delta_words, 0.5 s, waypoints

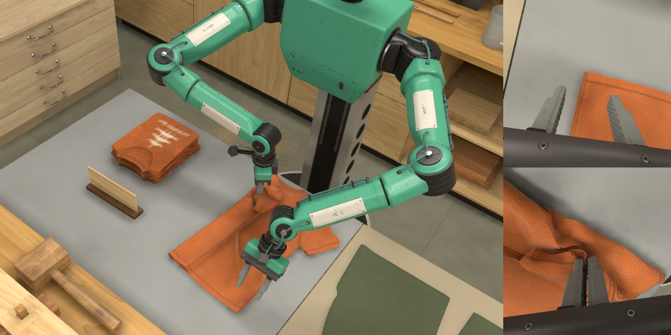R 123 1258 1138, 1 100 0, -4 0 100, 3. L 90 1230 764, -33 88 -35, -81 -8 58, 50. Base. Camera 1304, 6 72 70, 100 -8 0

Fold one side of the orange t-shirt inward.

R left 33 up 29 away 23 tipnear 5 tipright 8 close 3 L right 0 B500500500
